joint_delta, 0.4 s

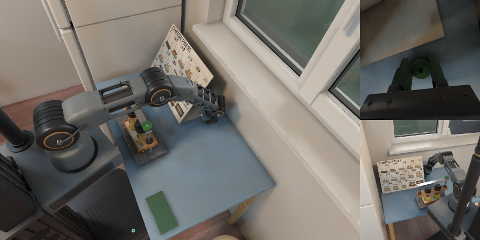R joints 18 77 58 29 45 -101, 637 -125 23, 16 31 -94, 88 -47 0, 34. Torso joints 572. Base. Camera 44 -526 965, 42 41 -81, 74 -68 3

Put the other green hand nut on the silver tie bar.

R522393626501508420466 B500500500
